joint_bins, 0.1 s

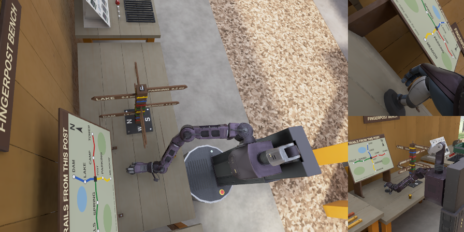R joints 75 16 -119 64 -8 -60 116, 700 -95 35, 64 -19 -74, 76 0 65, 26, tips 13 20 104, 20 58 105, 5 59 106, -9 34 56, -18 33 50. Torso joints 541. Base. Camera 710 31 1303, -25 -32 -91, -96 19 20

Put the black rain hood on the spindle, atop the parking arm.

129 129 128 131 129 126 127 102 128 128 128 128 128 128 128 128 128 128 128 128 128 128 128 128 128 128 128
